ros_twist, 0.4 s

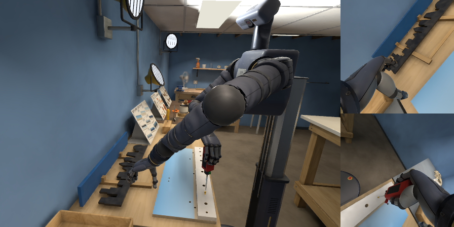R 242 163 211, 6 4 -100, -48 87 1, 36, tips 15 20 125, 21 71 126, 4 71 126, -12 71 121, -28 67 109. L 522 239 123, 0 0 -100, -94 34 0, 84, tips 15 3 124, 21 -96 125, 4 -96 125, -13 -97 122, -28 -97 106. Base. Camera 375 884 614, 7 -96 -27, -100 -8 4

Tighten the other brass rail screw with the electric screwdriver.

right_twist: {linear: {x: -0.001, y: -0.003, z: -0.021}, angular: {x: 0.00, y: 0.00, z: 0.00}}
right_gripper: {position: 0.021}
right_thumb: {thumb_x: 0.000, thumb_y: 0.000, thumb_z: 0.000}
right_index: {index_x: 0.000, index_y: 0.000, index_z: 0.000}
right_middle: {middle_x: 0.000, middle_y: 0.000, middle_z: 0.000}
right_ring: {ring_x: 0.000, ring_y: 0.000, ring_z: 0.000}
right_little: {little_x: 0.000, little_y: 0.000, little_z: 0.000}
left_twist: {linear: {x: 0.000, y: 0.000, z: 0.000}, angular: {x: 0.00, y: 0.00, z: 0.00}}
left_gripper: {position: 0.083}
left_thumb: {thumb_x: 0.000, thumb_y: 0.000, thumb_z: 0.000}
left_index: {index_x: 0.000, index_y: 0.000, index_z: 0.000}
left_middle: {middle_x: 0.000, middle_y: 0.000, middle_z: 0.000}
left_ring: {ring_x: 0.000, ring_y: 0.000, ring_z: 0.000}
left_little: {little_x: 0.000, little_y: 0.000, little_z: 0.000}
cmd_vel: {linear: {x: 0.000, y: 0.000}, angular: {z: 0.000}}
